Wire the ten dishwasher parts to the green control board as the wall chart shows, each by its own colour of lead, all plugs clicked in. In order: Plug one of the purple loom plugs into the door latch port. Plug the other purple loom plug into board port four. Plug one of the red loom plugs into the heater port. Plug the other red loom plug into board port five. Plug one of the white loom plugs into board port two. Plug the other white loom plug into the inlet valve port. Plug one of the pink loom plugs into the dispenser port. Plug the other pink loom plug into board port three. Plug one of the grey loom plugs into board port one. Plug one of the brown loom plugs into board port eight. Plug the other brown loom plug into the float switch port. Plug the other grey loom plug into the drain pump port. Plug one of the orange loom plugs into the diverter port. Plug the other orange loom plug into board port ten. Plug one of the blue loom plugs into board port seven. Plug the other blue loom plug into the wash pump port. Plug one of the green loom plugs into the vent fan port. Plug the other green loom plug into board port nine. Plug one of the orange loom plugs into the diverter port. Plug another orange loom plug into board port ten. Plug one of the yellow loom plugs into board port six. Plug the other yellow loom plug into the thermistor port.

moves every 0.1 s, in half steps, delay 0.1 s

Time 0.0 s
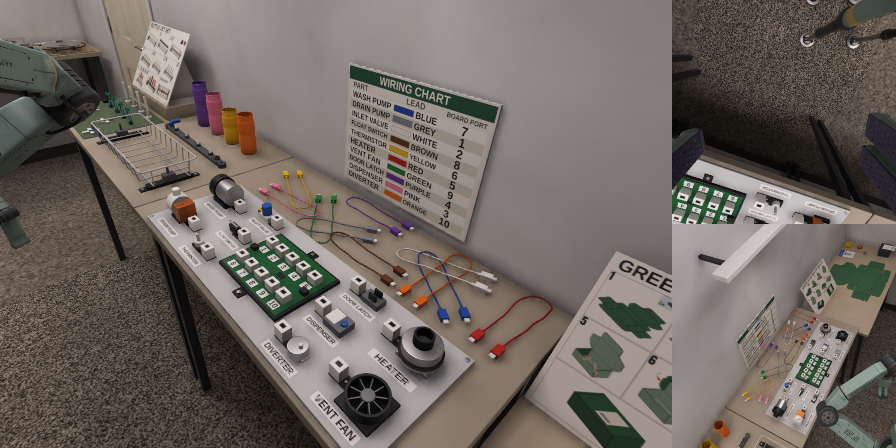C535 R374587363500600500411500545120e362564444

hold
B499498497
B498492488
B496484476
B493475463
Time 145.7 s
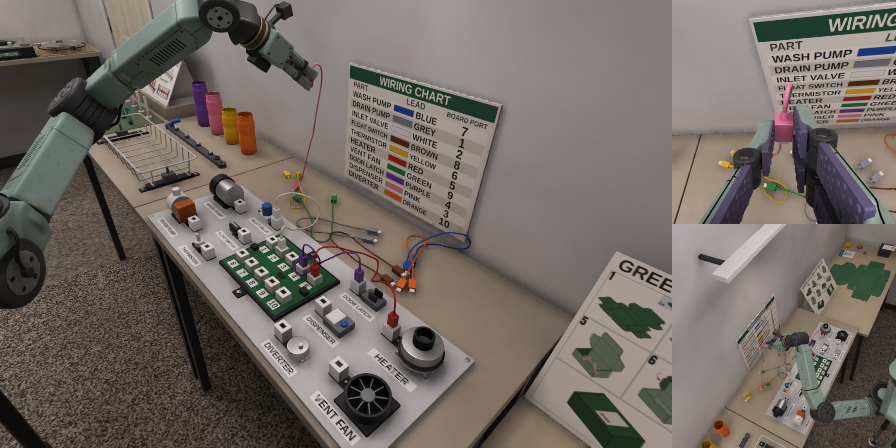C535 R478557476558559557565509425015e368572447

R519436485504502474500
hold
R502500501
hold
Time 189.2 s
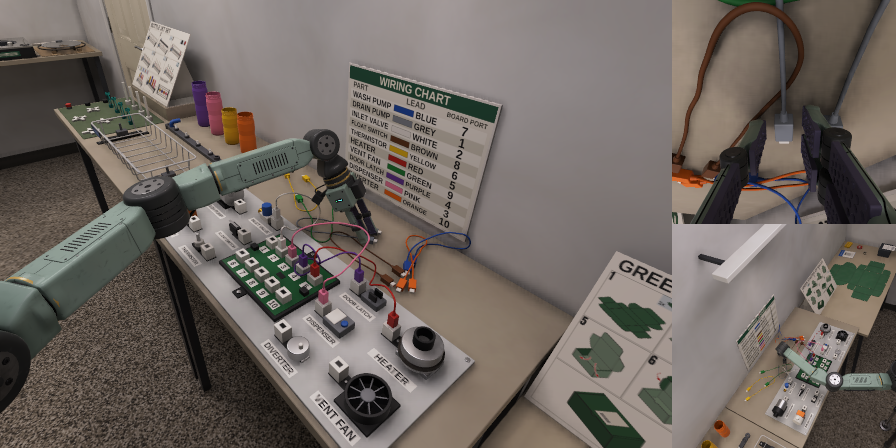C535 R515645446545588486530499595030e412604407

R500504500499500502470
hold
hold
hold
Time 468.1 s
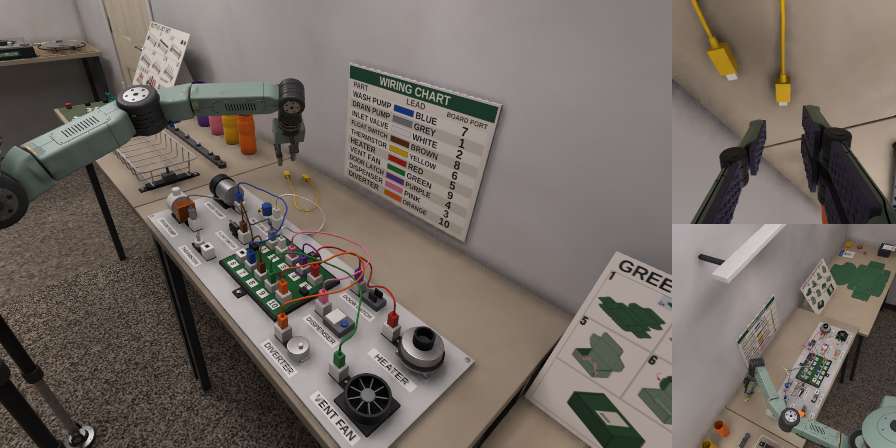C535 R460633528486588546404500472030e379585486

R500506500
R502536501
R502568501498500499500
R502570501
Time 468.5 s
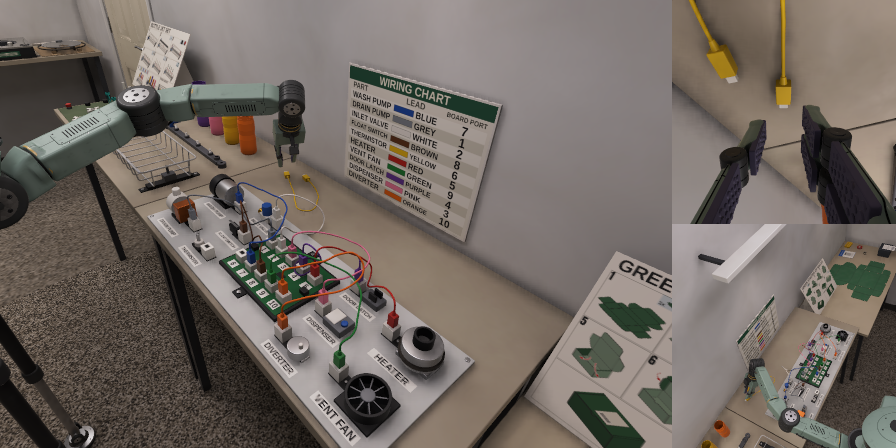C535 R460637528486588546404500472030e379588487

R500548500
R500522497
hold
R500506500
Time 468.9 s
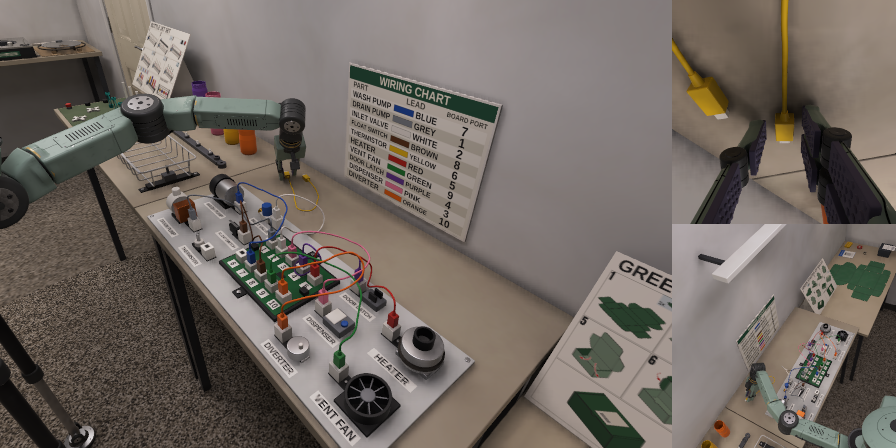C535 R460645528487588546404500472030e379591488

R500506500500500500470
hold
hold
hold
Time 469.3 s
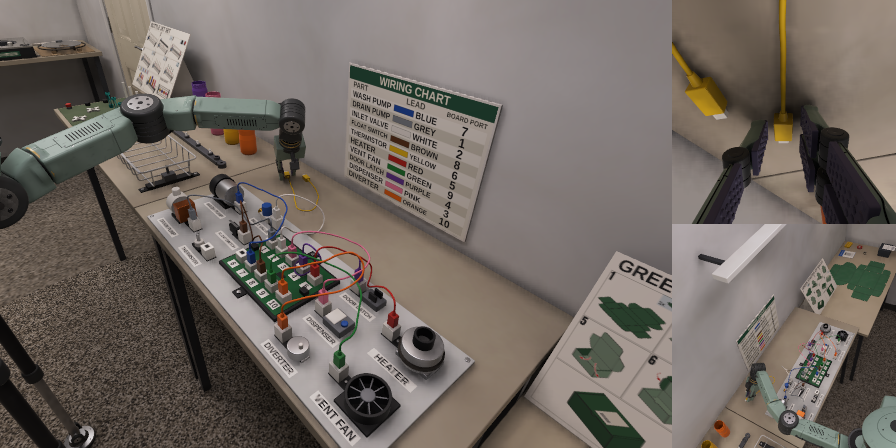C535 R460645528486588546404500472022e379591488

hold
hold
R502498501497500497500
R502466504486500495500
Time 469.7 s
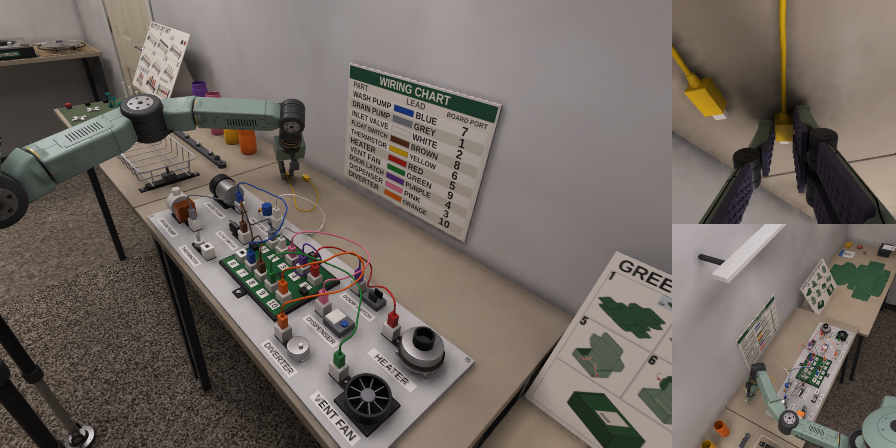C535 R460645528486588546404500472015e379591488

R500432506477500493500
R497438503481500494500
hold
hold
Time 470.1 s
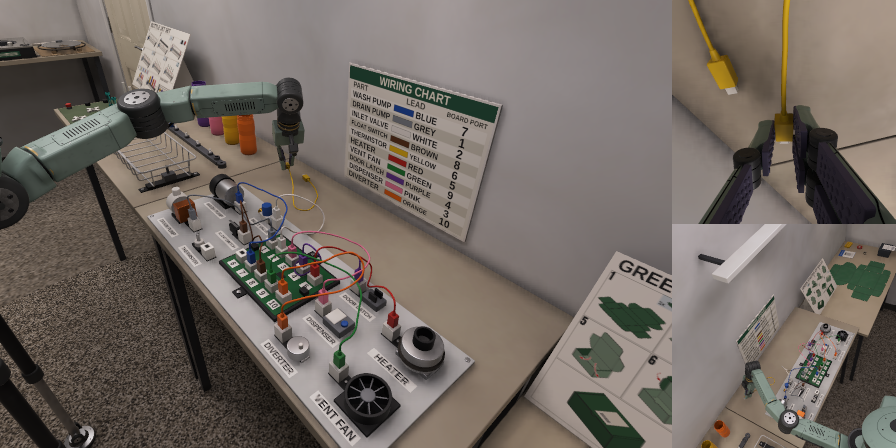C535 R460636529490593535404501472015e378587487

R502502501
hold
hold
R507460480504490490500
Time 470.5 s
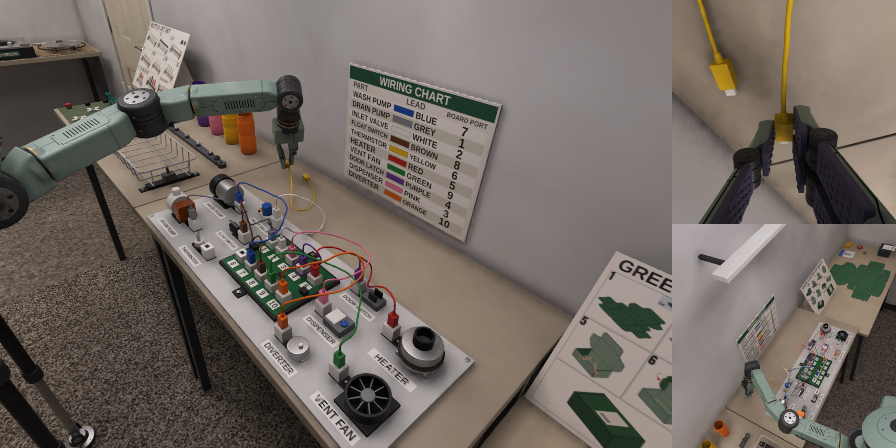C535 R460636529490593535404500472015e378587487

R513420458507480483500
R516394445509476478500
R519398445507476477500e496458486
R521400446506474476500
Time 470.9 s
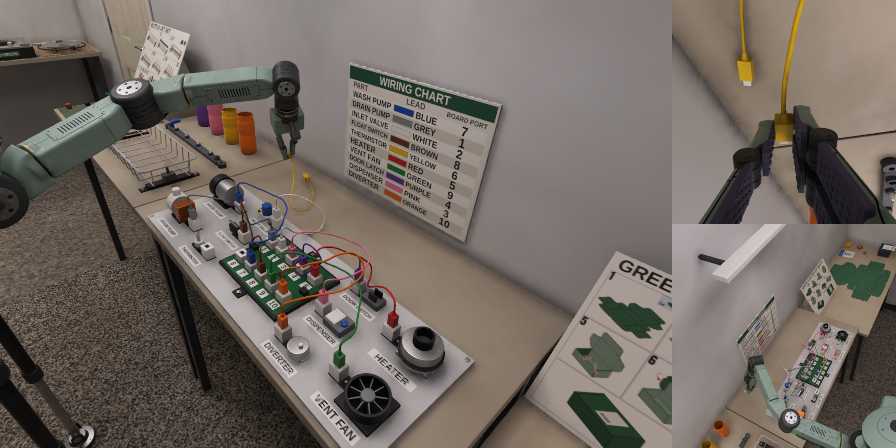C535 R462622522495592538408511462015e377580486

R523406443506474476500
R532418430506476476500
R544440416504476474500
R555462410504476474500
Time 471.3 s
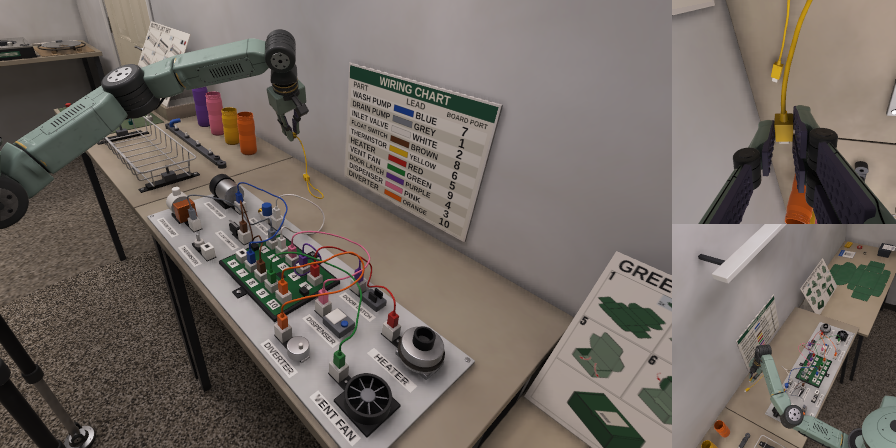C535 R469602507506590543422530446015e379570479

R559474406504476474500
R560478404503476473500
R560480404501478472500
R559480406500478473500
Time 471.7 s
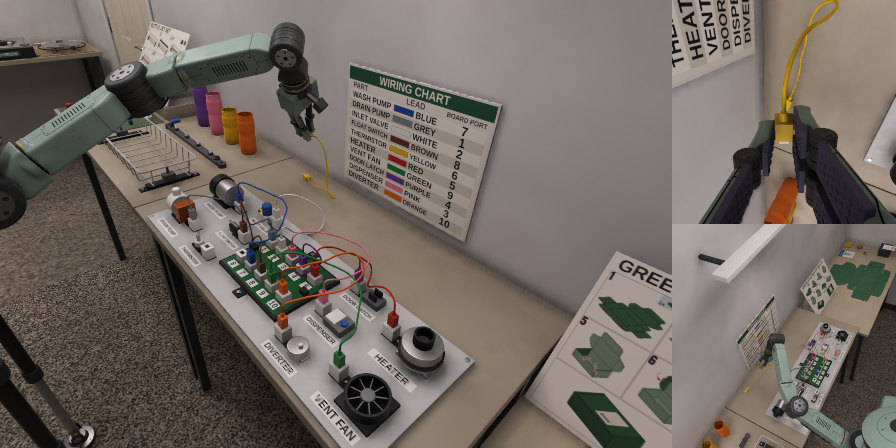C535 R481596488514587547439545434015e387569469

R562480403500478473500
R560480404500478473500
R560480404500478470500
R559480406498478472500
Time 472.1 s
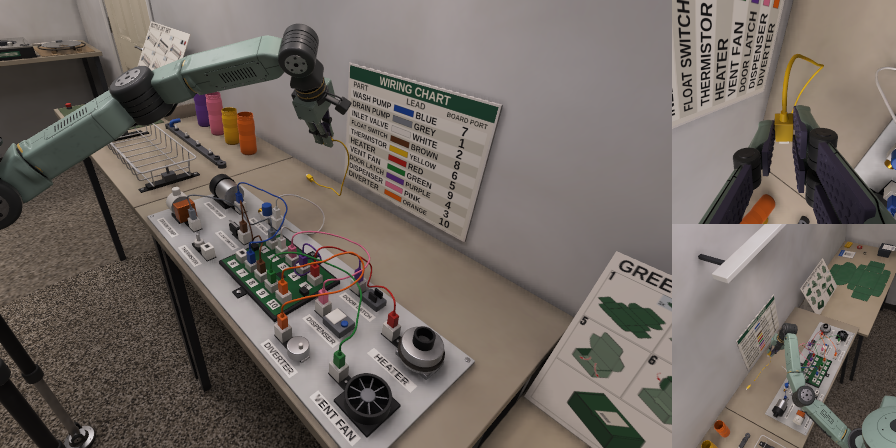C535 R492592471522584549458553427015e394568458

R562480403498480472500
R560480404498480472500
R560480404497480470500
R552482402497480470500
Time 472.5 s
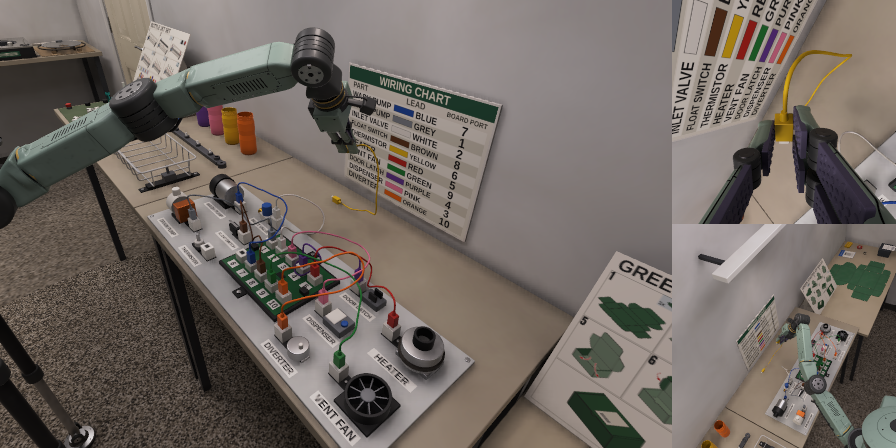C535 R504588451530580552481558421015e403569437

R538488405498482472500
R514494432499488477500
R490502472498492487500
R474508496497494492500
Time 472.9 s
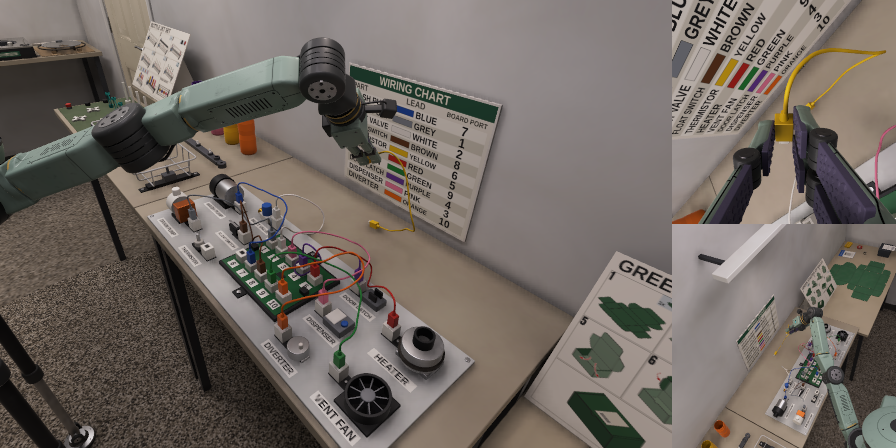C535 R512585432539574555503559419015e405571422

R470510492495496493500
R470510489497496495500
R471510493497496495500
R473508495497496495500
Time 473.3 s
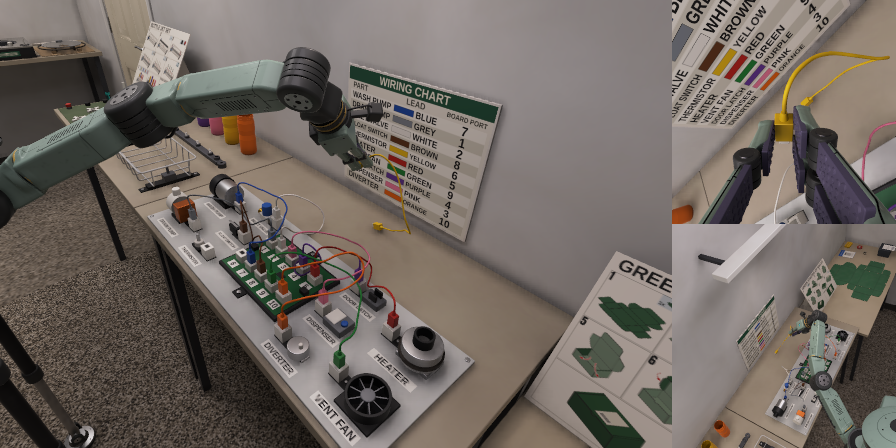C535 R507587431541573555508557418015e403568433

R457512489496492489500
R431522485495488482500
R408530483493486478500e463492590
R395534483490484475500
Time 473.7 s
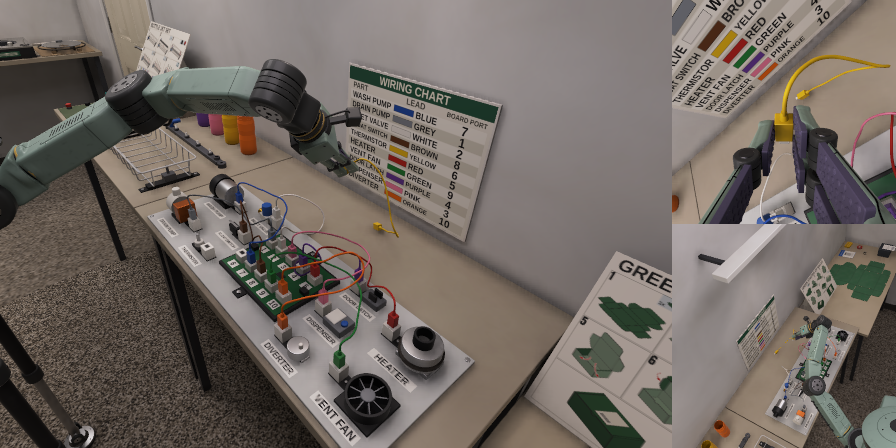C535 R495591428546569556520553417015e396565451

R392534480490482475500
R392534477488482474500
R392534477488482474500
R391536479488482474500
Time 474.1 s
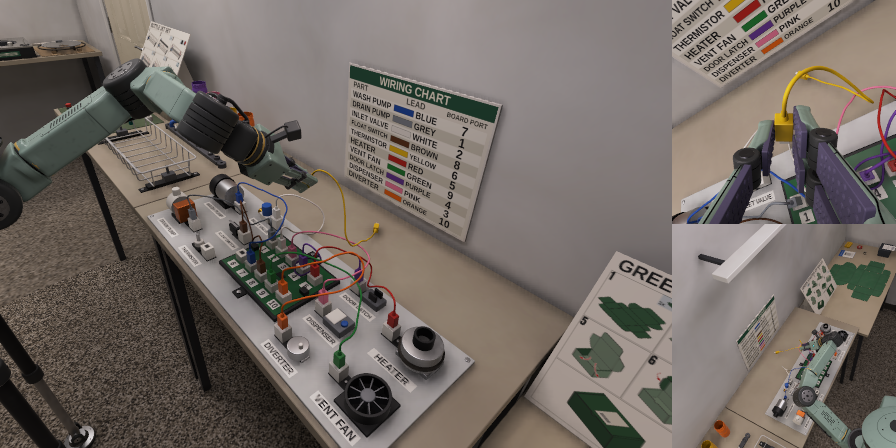C535 R476597424552564556536543417015e390565461

R394536478488484474500
R394538478487484472500
R401548482487486472500
R421570489487486472500e514534512
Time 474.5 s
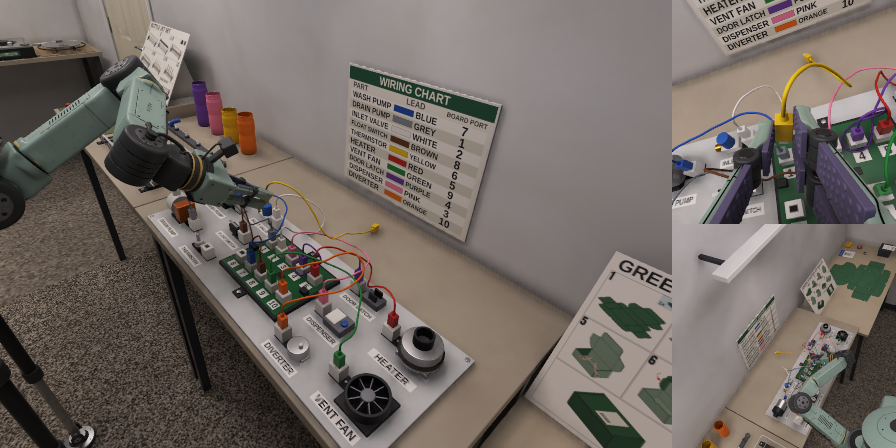C535 R454604419559557557552527419015e385565468

R446592495486486474500
R469606499486486474500e527542497
R482596503489490477500e519516487
R492556503493496486500e508500491
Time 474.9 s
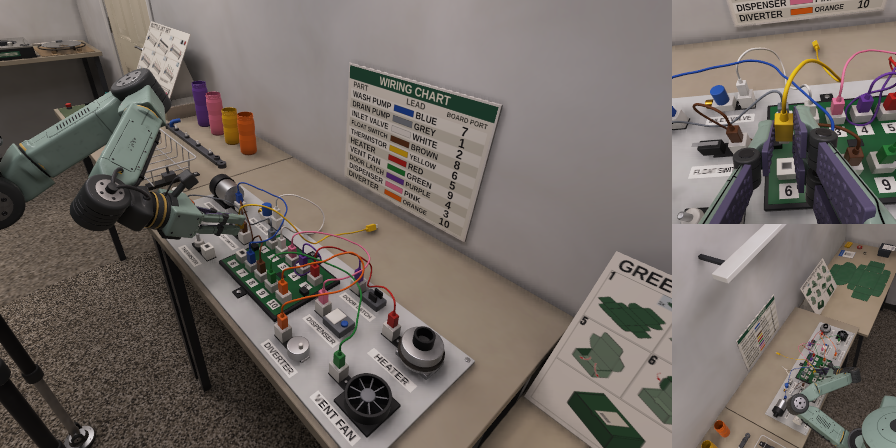C535 R441624418565549558564505423015e390573469

R497518500495498496500e501496496
Re499500502
hold
hold
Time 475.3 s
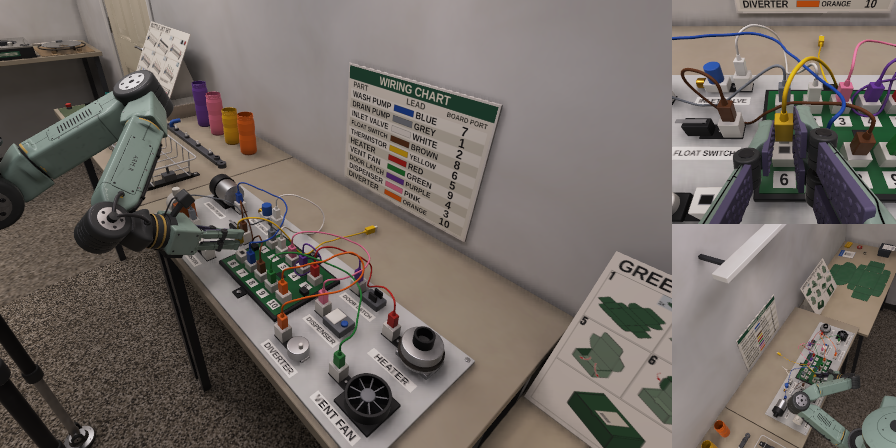C535 R441628418566548557565501424015e390572468

R503512503
R505524504500498500500
R503526503
R500518500
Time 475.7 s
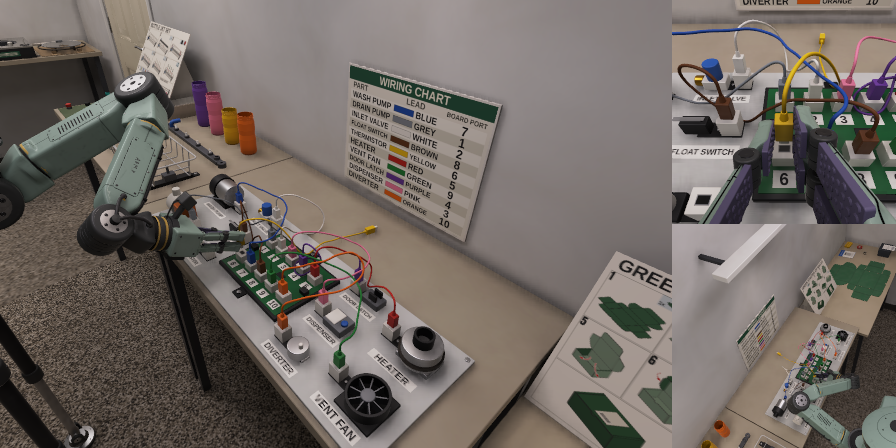C535 R441631418566548558566501424015e390574468

R498512499
R500510500
R500512500499500502500
R502516501497500503500
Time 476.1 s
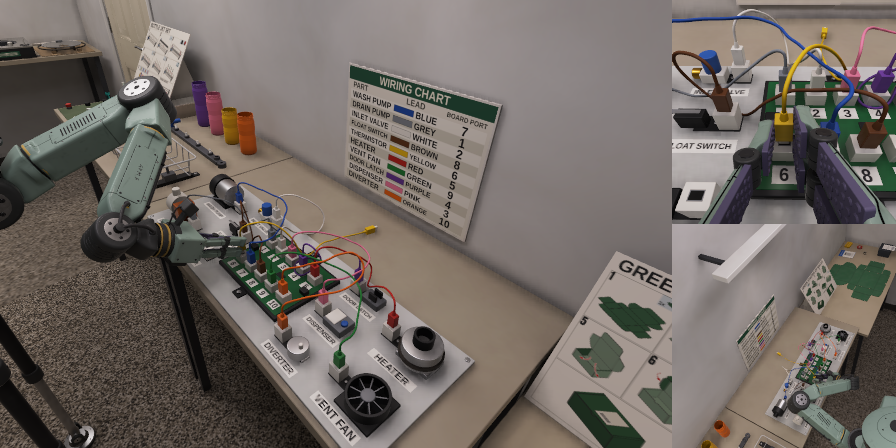C535 R441634418566548558566501425015e392575468

R502522501496500505500
R503526503493500508500
R503524503
hold
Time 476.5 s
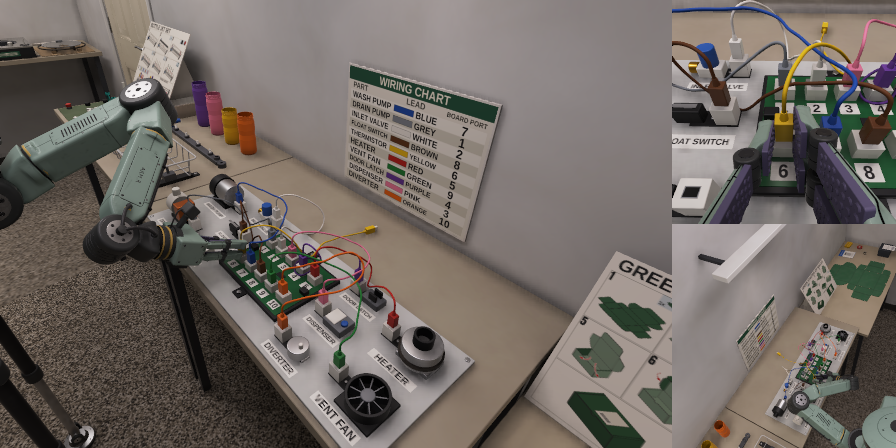C535 R441636418565550557566500425015e392577469

hold
R503508503498500506510
R503502503498500506511
R503496503
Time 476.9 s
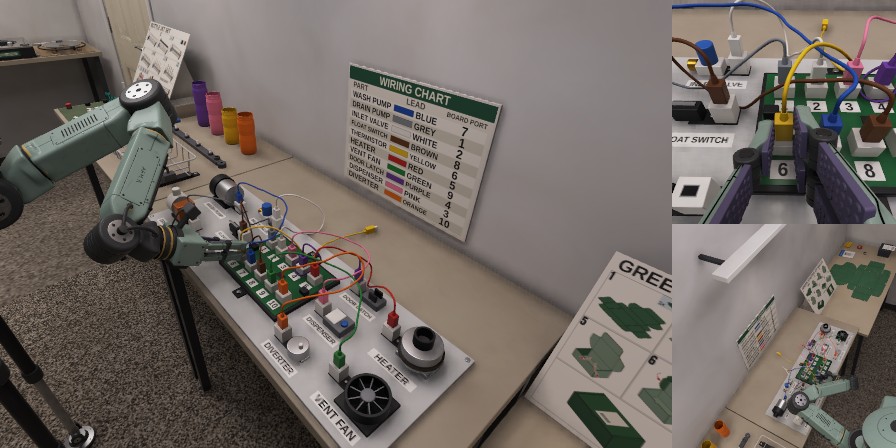C535 R441637418565551557566501425017e392577469

R502496501500500500500
hold
R495496496
R470476476
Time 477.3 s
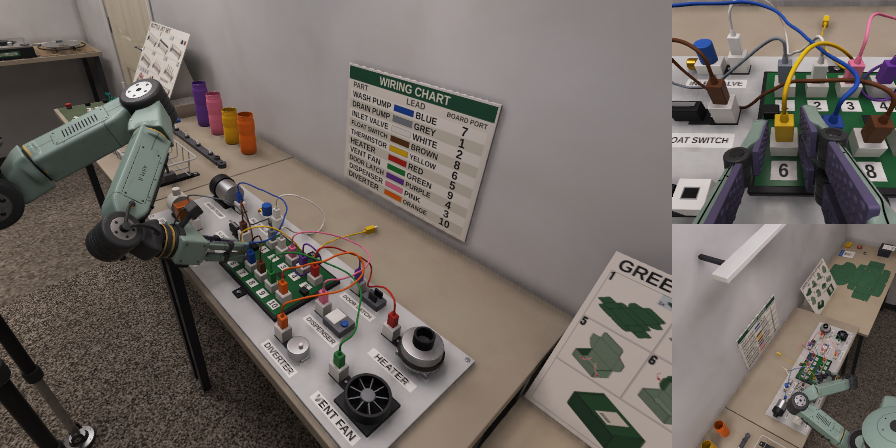C535 R442636419564552557566501425026e391577469

R448454457499502502504e500450463
R459432464494506513500e477434487
R485416487490510526500e452450527
R500408503488512535500
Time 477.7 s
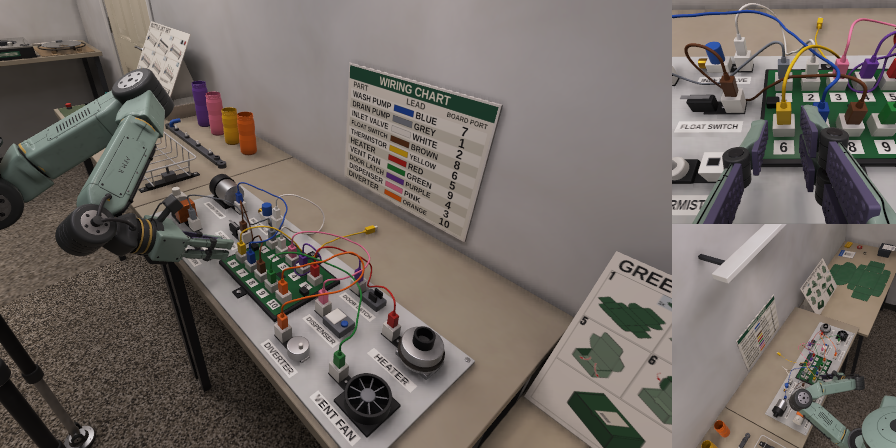C535 R434626412563557553563503423030e387567468

R505408507487514536500
R515410508485516535500
R525422511484516531500
R522450511490510520500
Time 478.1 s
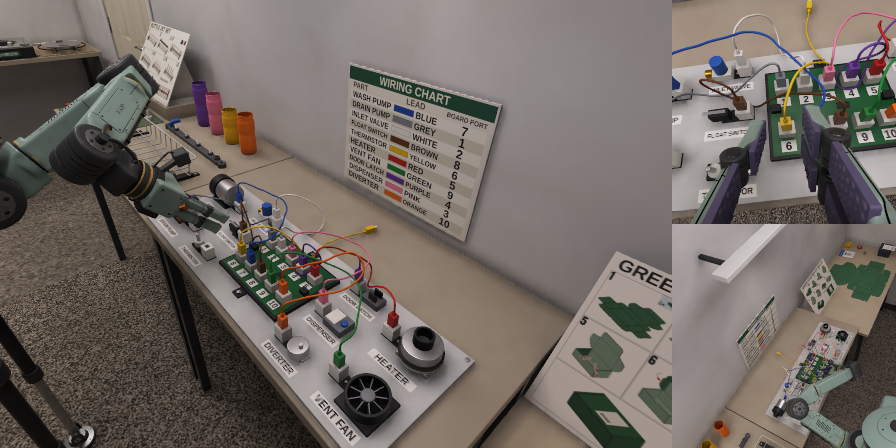C535 R435610413553574543555509417030e380565474

hold
hold
hold
hold
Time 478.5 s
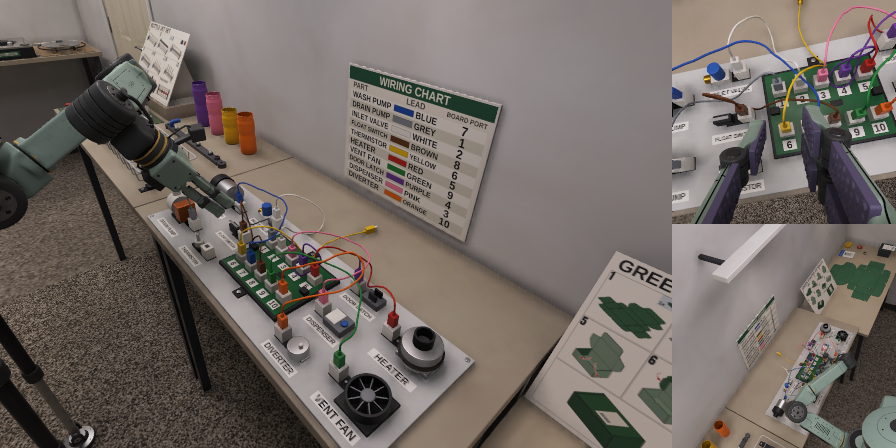C535 R438603414547580537550510414030e379566476

hold
R501500498
R501502498
hold
hold
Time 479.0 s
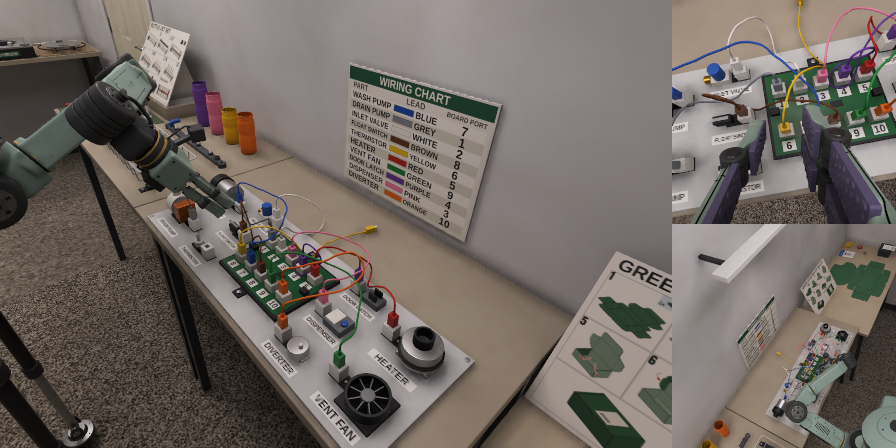C535 R438603414547580537550510414030e379565476

hold
B504499500
B514497500
B530493500
B544490500
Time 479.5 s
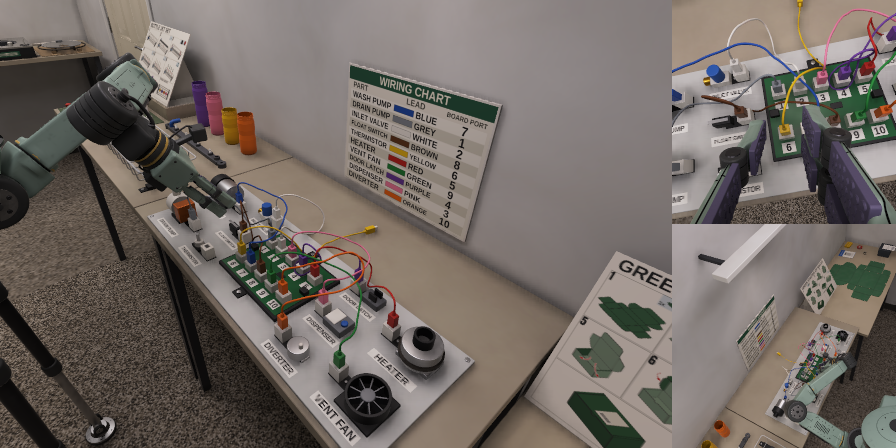C535 R441603416548580537550510414030e384566479

B555488500
B559488500
R502500501 B556489500
B547490500
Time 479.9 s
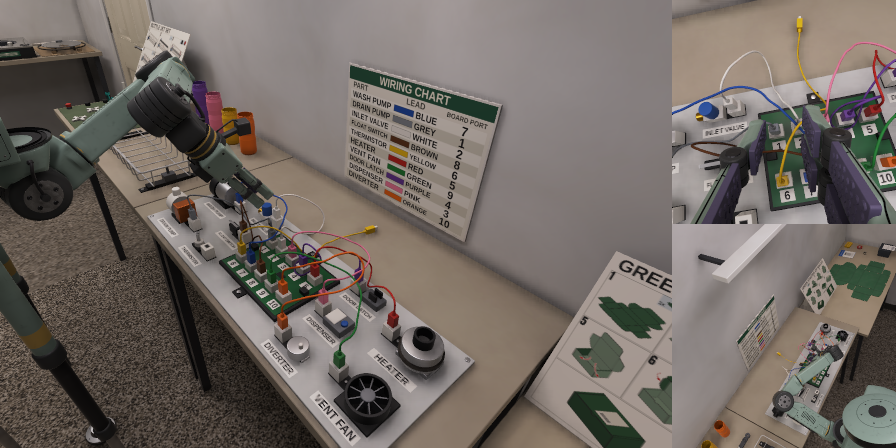C535 R459604425547580537550510414030e399566487

B535492500
B519496500
hold
hold
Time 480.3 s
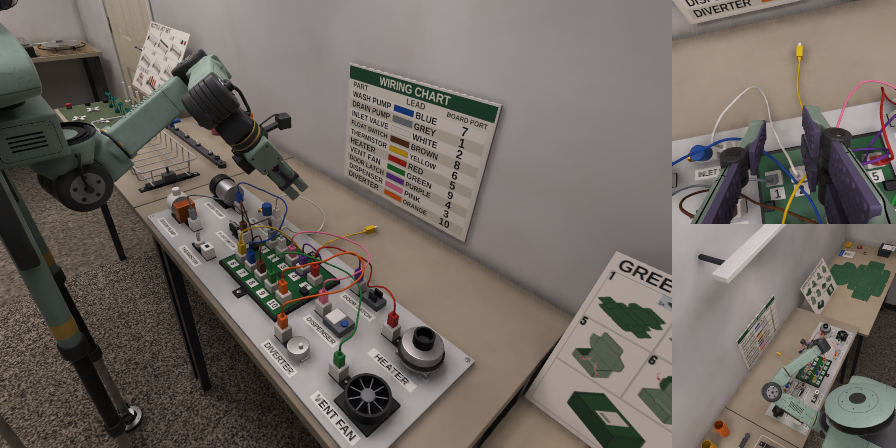C535 R473604433547580537550510414030e414566495

hold
hold
hold
hold
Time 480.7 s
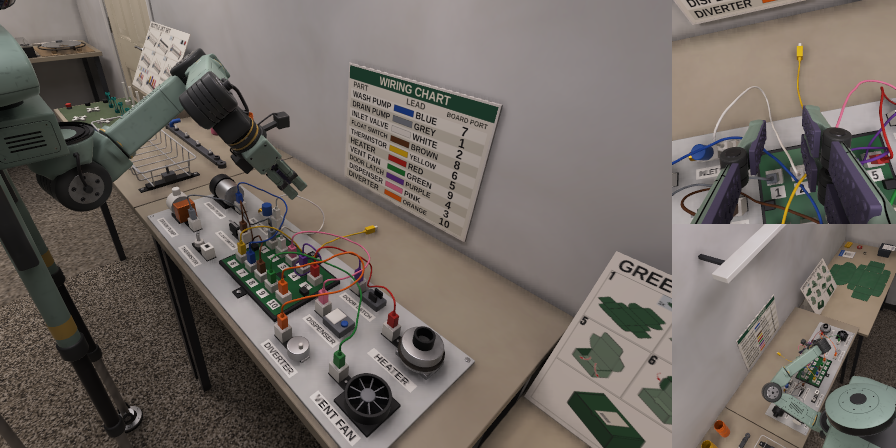C535 R472603433547580537550510414030e413566495

hold
R533490513494508513500
R568486525486514525500
R587488534484518531500
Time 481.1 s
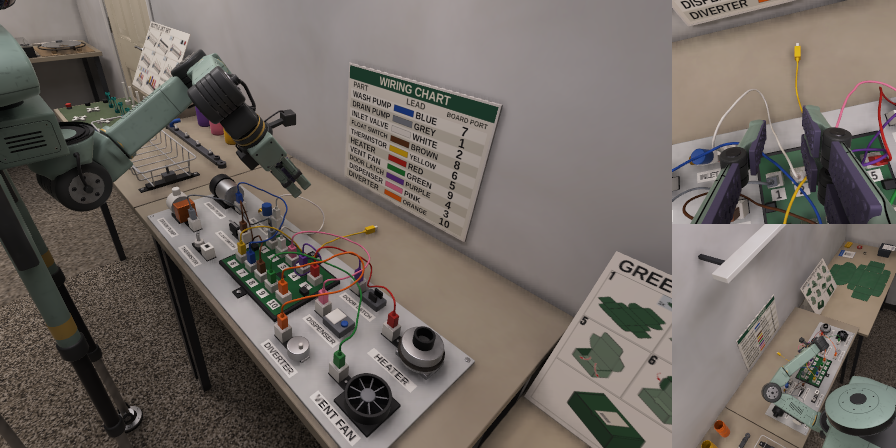C535 R476602434544583533547510412030e413566495

R589496533482520529500
R587498531481522528500
R586498533481522528500
R586498533482520527500
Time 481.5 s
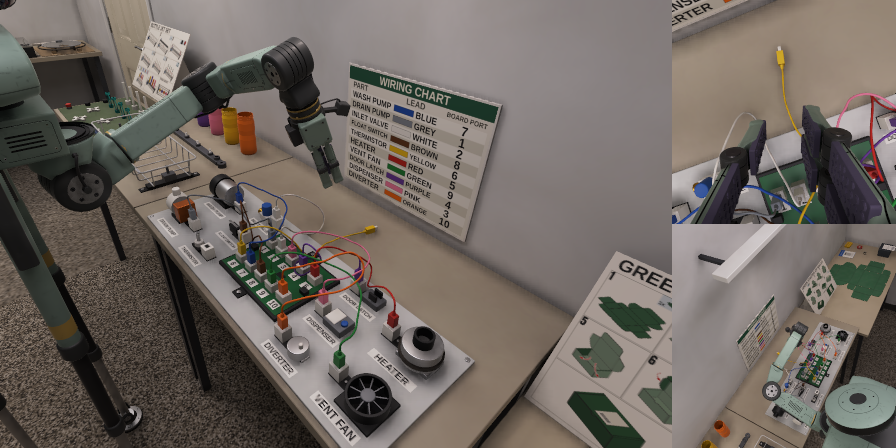C535 R496601442525596514530506405030e420574493

R589502533480520525500
R584516531479522524500
R576534529479522521500
R557564520480520520500
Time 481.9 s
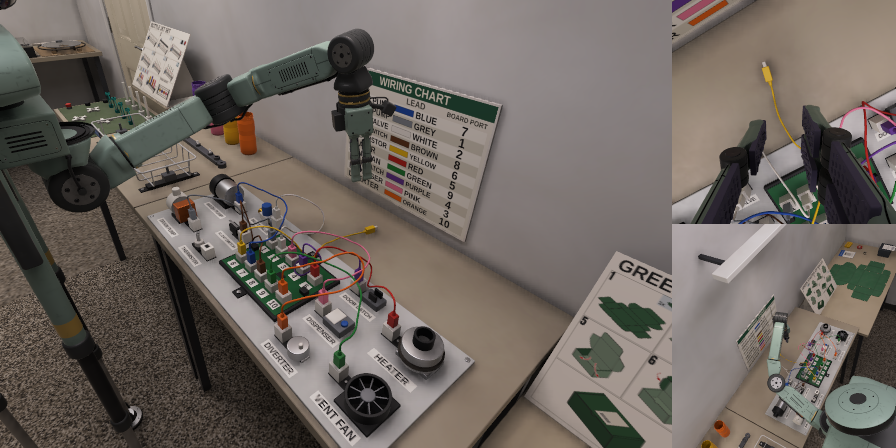C535 R511602448510599498518497402030e428577484

R536584513484522515500
R517562507493550505500
R506524502501582493500
R500500497503600487500
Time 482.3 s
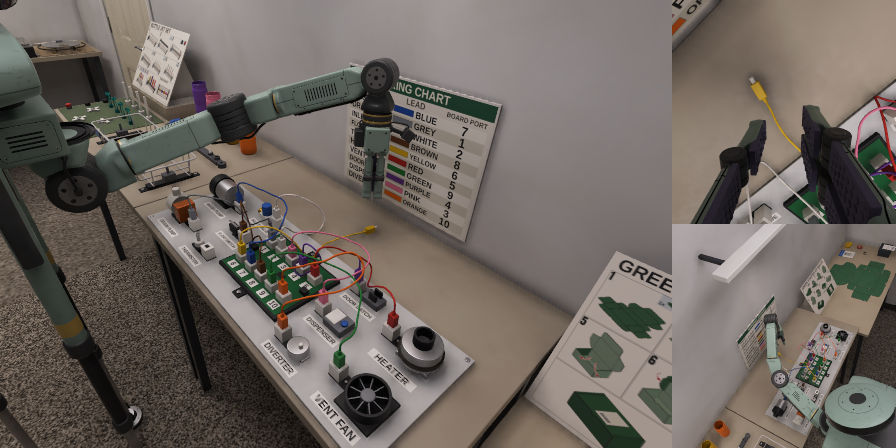C535 R518615451499599488491488401030e435584477

R498500499502604486500
R502500501502604486500e492494509
R502500501502606486500
R500498500503604487500
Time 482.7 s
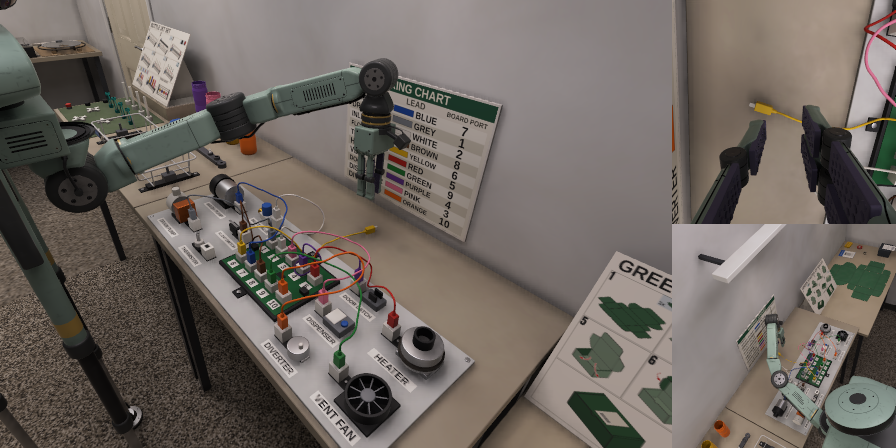C535 R518615450501599490425494434030e434584478

R500500500502596489500
R500500500501562493500
hold
R500500500
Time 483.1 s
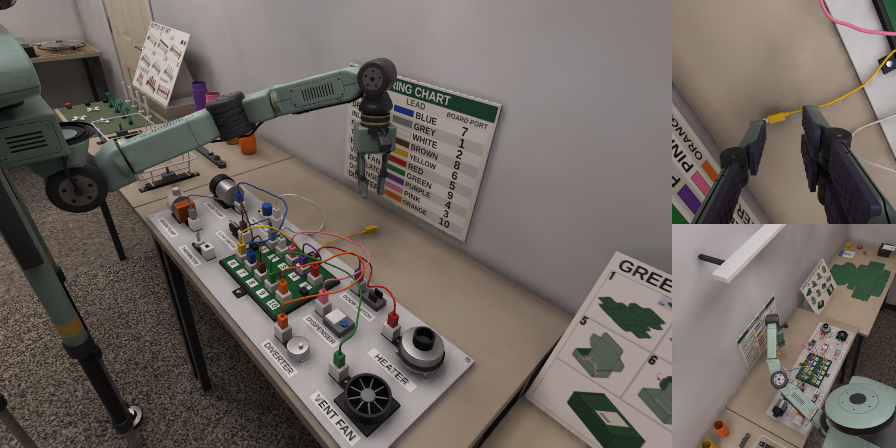C535 R518615450502599490401501483030e434584478

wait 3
R499498502
hold
hold
R498500499
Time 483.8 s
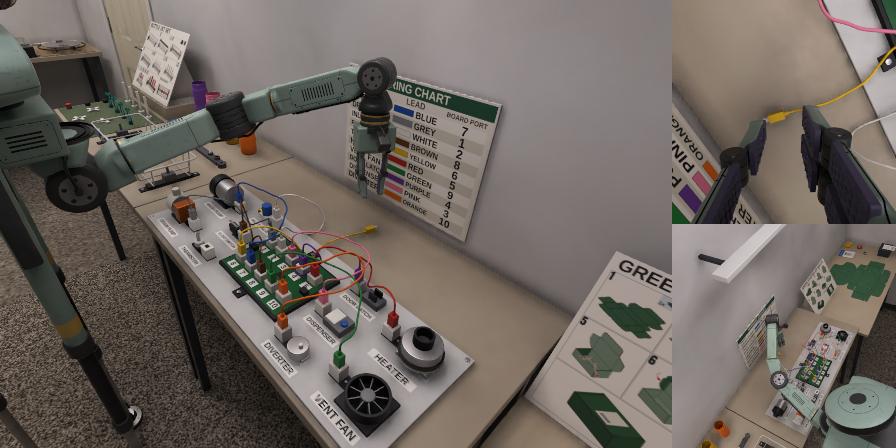C535 R518615451502599490401500483030e434584479

hold
hold
R500500500501538496500
R500500500501574493500
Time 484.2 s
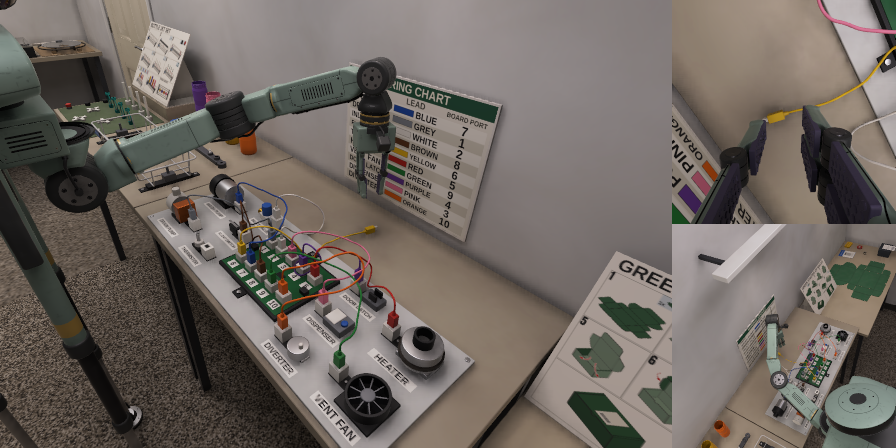C535 R517615450502600490402501483030e434584479

R500500500502590491500
R500500500502592491500
R500500500502594491500
R502502501504588490500
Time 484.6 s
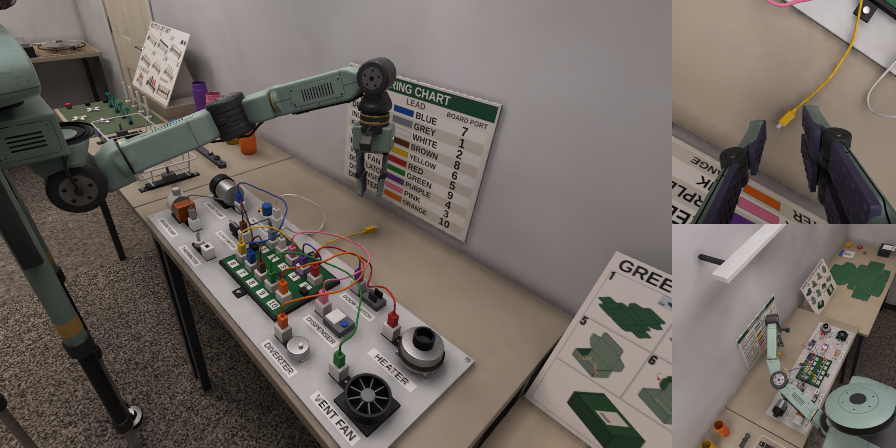C535 R517615450502600490408506540030e434584479

R500508506510562485500
R499516510517530478500
R498522514520516475500
R499524513520512475500
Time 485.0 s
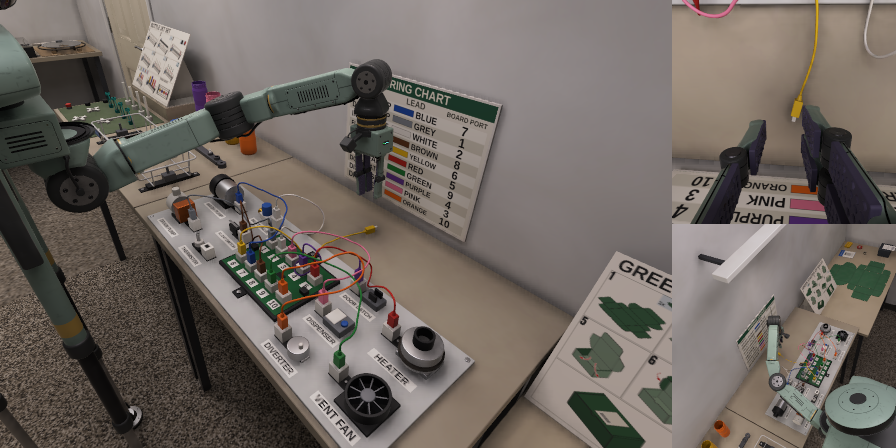C535 R517617452512599498437509577030e430586486

R499526510521512476500
R498528506522512474500
R496528505522512474500
R496532502524512476500e478512531
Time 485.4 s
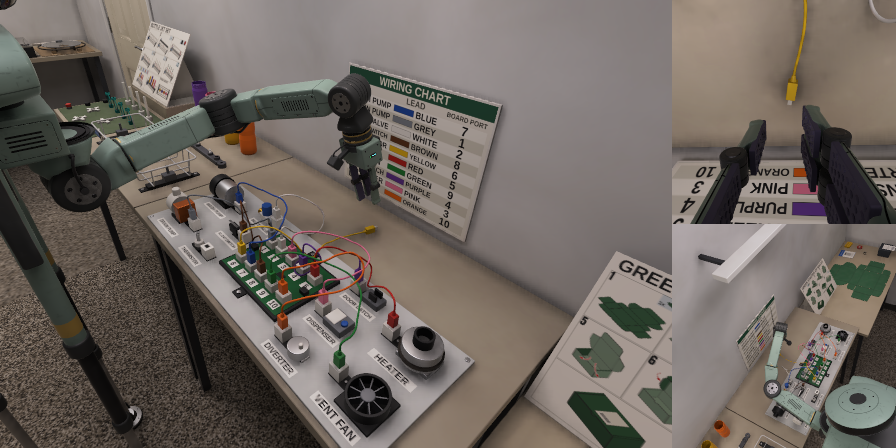C535 R517622454527596510444507583030e426587492

R496548502525512477500e481518528
R499558502523512480500e486520522
R500542503513506488500e492516515
hold
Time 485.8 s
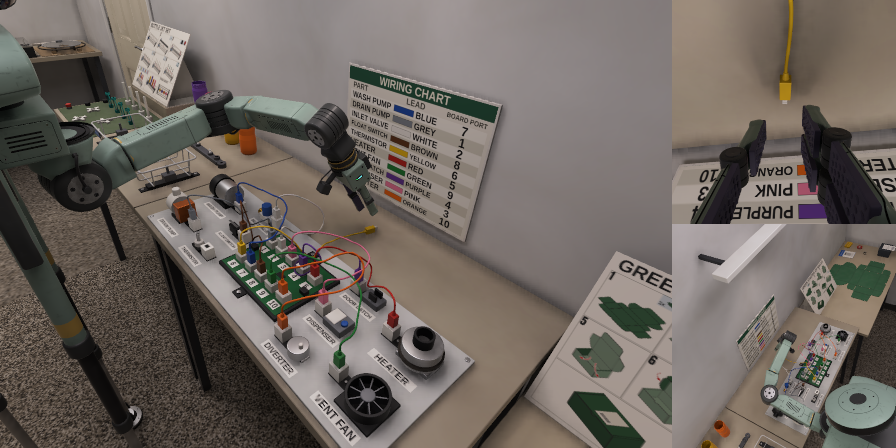C535 R517633454545586523453500588030e421590499

R500500500501500498500
hold
hold
R528526501496500507500
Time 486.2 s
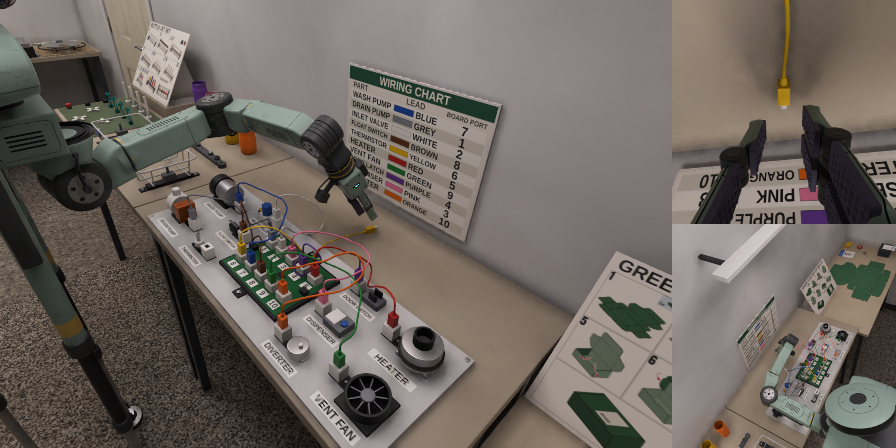C535 R517633454546585524453500588030e421591499

R552548501494498510500
R544550499495498509500
R517532499
R500512500
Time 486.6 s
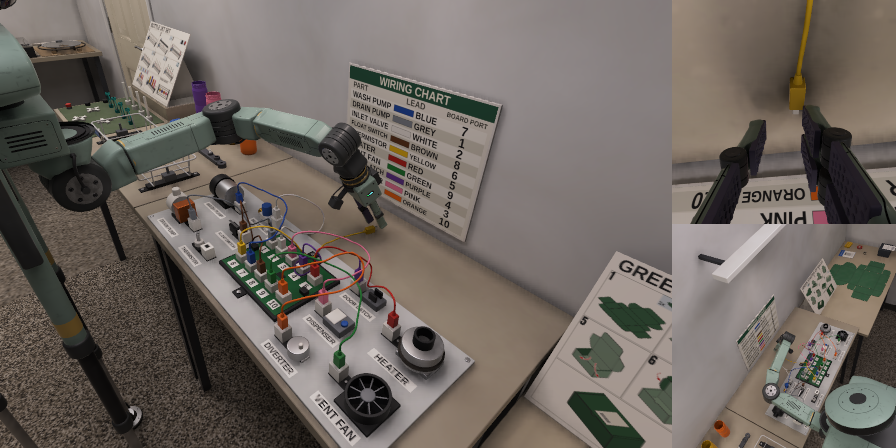C535 R524641455541589522453500588030e426594494

R497506503
R496506507
R492506512
R492508515
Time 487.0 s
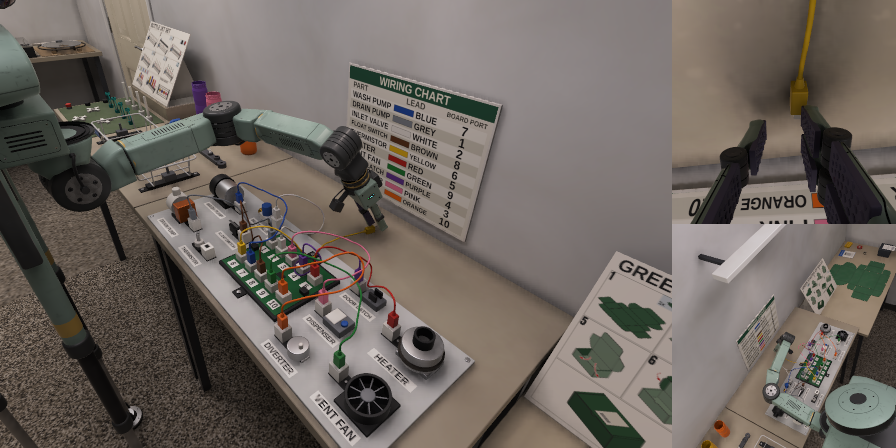C535 R524641455541588522453500588030e425595495

R492512512
R495512509
R496506507
R498486506
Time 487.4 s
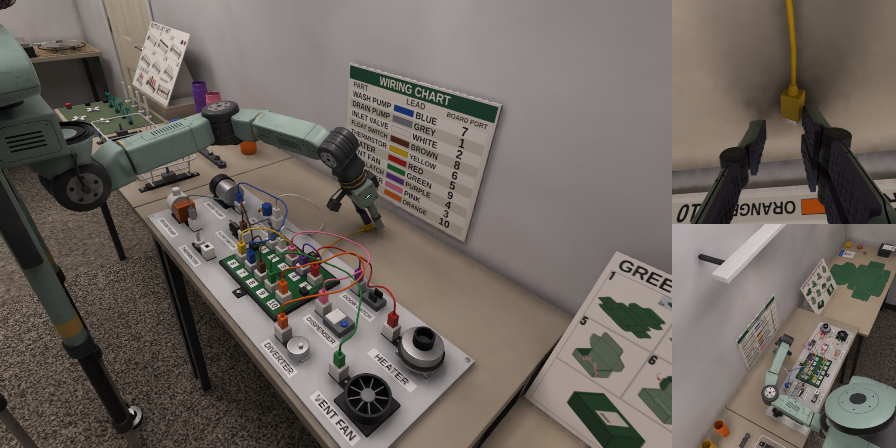C535 R522643458541589522453500588030e424596497

R495466503
R477450496
R460450491
R465466491
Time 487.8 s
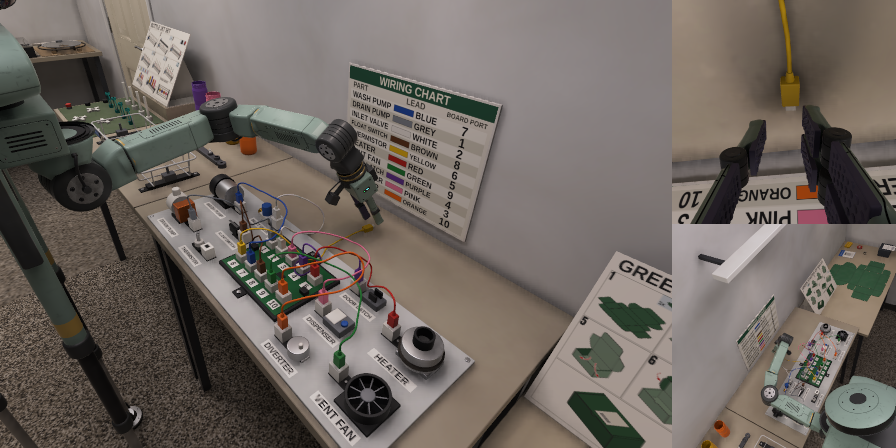C535 R519636458541588522453500588030e421591499

hold
hold
hold
R500534500500494500500
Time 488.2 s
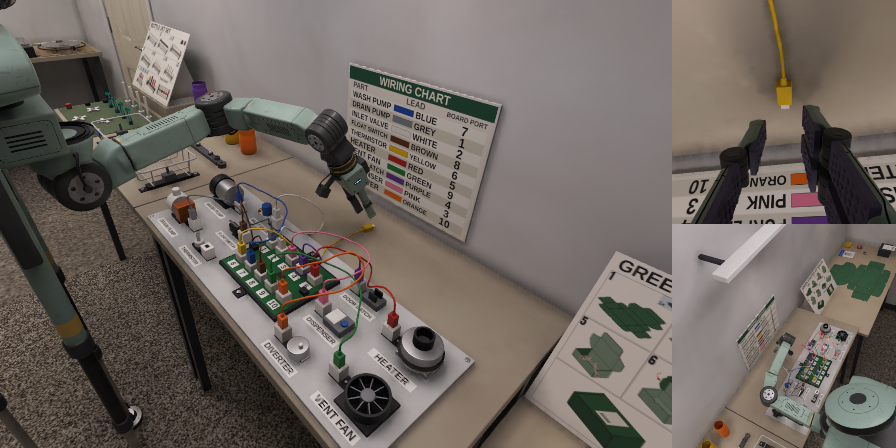C535 R516633457541588522453500588030e421590499

R501566498501488498500e508536499
R501570498
R500546500
R498520499
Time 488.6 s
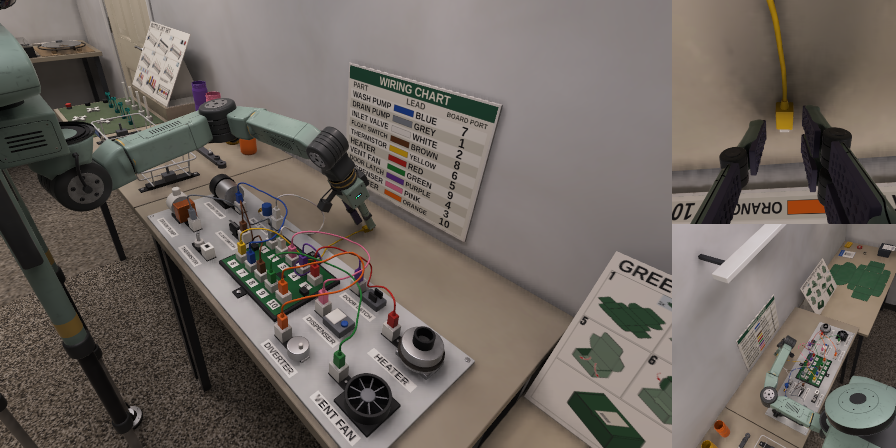C535 R516643457540588525448500585030e422595499

hold
R500506500
R500506500499500502470
hold
